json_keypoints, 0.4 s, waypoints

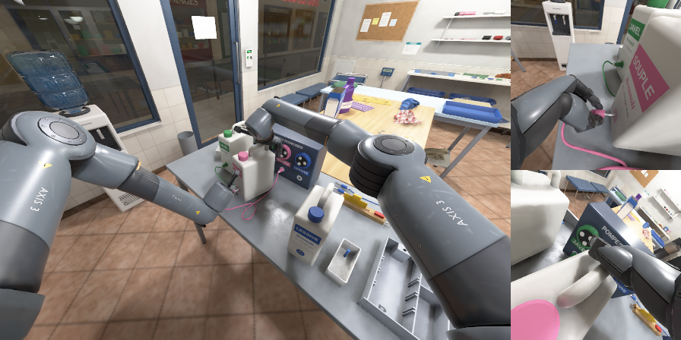R 733 -20 1055, -1 1 -100, 87 -49 -1, 0, tips 57 89 66, 27 87 124, 6 87 124, -16 88 120. L 639 132 933, 48 -41 -77, -51 -85 13, 1, tips 13 -34 124, 24 -57 125, 6 -45 64, -14 -43 57. Base. Camera 135 4 1476, 77 3 -63, 4 -100 0
{"right": {"points": [734.6, -20.6, 1175.1, 724.3, -15.1, 1055.2, 741.8, -24.9, 1055.0], "thumb": [57.5, 88.5, 65.5], "index": [27.2, 87.1, 124.3], "middle": [5.6, 87.4, 124.4], "ring": [-16.3, 88.5, 120.5]}, "left": {"points": [581.5, 181.7, 1025.3, 634.0, 123.3, 933.9, 644.8, 141.1, 931.1], "thumb": [13.4, -33.7, 123.6], "index": [24.4, -57.5, 125.3], "middle": [5.6, -44.9, 63.7], "ring": [-13.6, -42.9, 56.9]}, "base": [0.0, 0.0, 0.000]}

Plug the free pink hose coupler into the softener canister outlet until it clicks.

{"right": {"points": [732.0, -17.4, 1169.5, 722.3, -13.7, 1049.5, 739.8, -23.3, 1049.5], "thumb": [57.5, 87.5, 67.1], "index": [27.7, 87.2, 124.3], "middle": [5.6, 87.3, 124.5], "ring": [-15.9, 88.7, 120.5]}, "left": {"points": [581.9, 180.7, 1025.6, 634.6, 122.2, 934.5, 644.9, 139.2, 931.8], "thumb": [18.3, -51.0, 118.3], "index": [23.4, -40.6, 117.8], "middle": [5.6, -45.0, 63.7], "ring": [-13.5, -42.9, 56.8]}, "base": [-0.1, 0.0, 0.000]}
